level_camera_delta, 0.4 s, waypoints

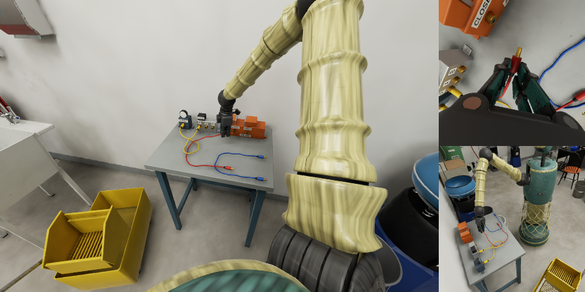R 34 539 784, -1 98 18, 18 18 -97, 15. Base. Head -40 39. Camera 629, 0 63 78, 100 0 0

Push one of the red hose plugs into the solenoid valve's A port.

R472463499518461497485 B500500500
